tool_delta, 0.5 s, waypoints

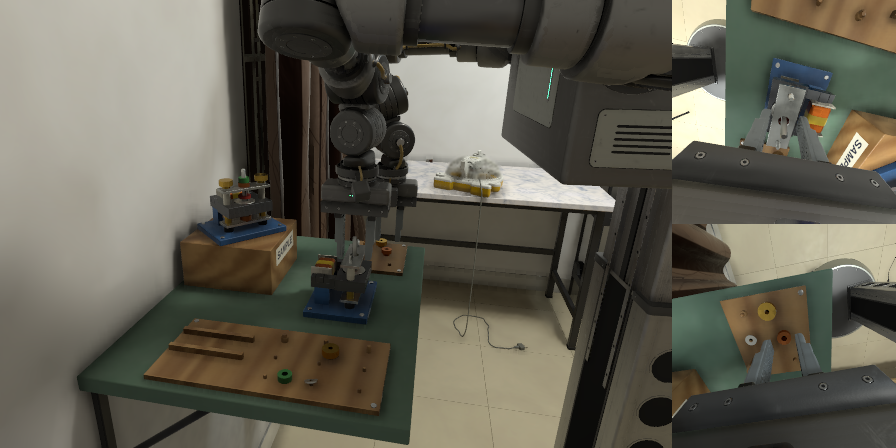R 117 381 965, 0 100 0, 99 0 -14, 31. L 37 333 766, 0 100 0, -98 0 20, 38. Base. Camera 435, 1 35 94, 100 -2 0

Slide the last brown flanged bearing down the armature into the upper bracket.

R500500500 L521501467500500500489 B500500500
